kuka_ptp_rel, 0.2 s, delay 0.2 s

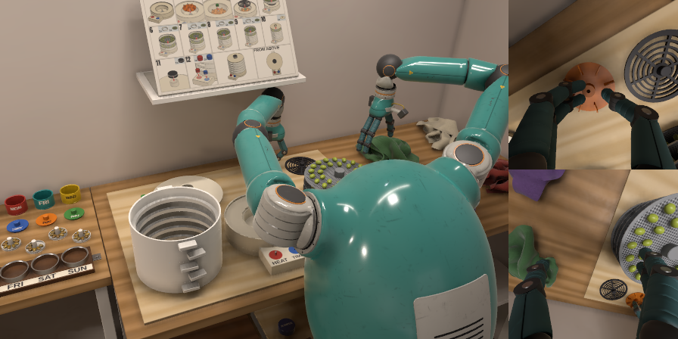R joints 126 87 -92 114 -68 88 122, 432 -273 177, 1 0 -100, -34 94 0, 126, tips 0 -75 146, 12 74 147, -12 74 147. L joints 112 18 -82 36 -85 81 -79, 649 -13 47, 11 -4 -99, -52 -86 -2, 22, tips 0 20 145, 12 -19 147, -12 -19 147. Torso joints 436. Base. Camera -628 604 874, 78 -34 -52, -39 -92 1

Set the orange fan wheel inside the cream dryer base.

R: PTP_REL {A1 -0.02, A2 0.12, A3 0.00, A4 0.05, A5 -0.01, A6 -0.02, A7 -0.08}
L: PTP_REL {A1 -0.82, A2 0.22, A3 -0.29, A4 0.65, A5 -0.34, A6 -0.80, A7 0.52}
L: GRIP(20.5)
L: SET_thumb({thumb_x 0.0, thumb_y -2.1, thumb_z 0.0})
L: SET_index({index_x 0.0, index_y 1.7, index_z -0.1})
L: SET_middle({middle_x 0.0, middle_y 1.7, middle_z -0.1})
